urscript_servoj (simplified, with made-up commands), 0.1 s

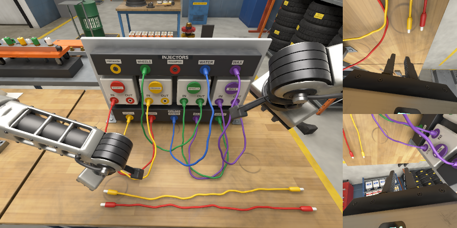R joints 107 53 -106 135 -115 101 -37, 397 -256 275, 43 -41 -81, 85 48 21, 25. L joints 83 36 -117 129 -121 103 -15, 312 221 114, 18 52 -84, -92 40 5, 25. Torso joints 479. Base. Head 0 46. Camera 121 0 554, 70 0 -72, 0 -100 0
right: servoj([1.8662, 0.9272, -1.8479, 2.3497, -2.0003, 1.7706, -0.6420])
right: rq_move(196)
left: servoj([1.4473, 0.6211, -2.0388, 2.2494, -2.1058, 1.8030, -0.2596])
left: rq_move(197)
set_torso([0.479])
set_base([0.000, 0.000, 0.0000])
set_head([-0.0001, 0.8016])

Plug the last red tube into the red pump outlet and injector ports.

right: servoj([1.8218, 1.0176, -1.9396, 2.3560, -2.0394, 1.7754, -0.5865])
left: servoj([1.4219, 0.6037, -2.0308, 2.2372, -2.0901, 1.8144, -0.2055])
set_base([0.000, 0.000, -0.0001])
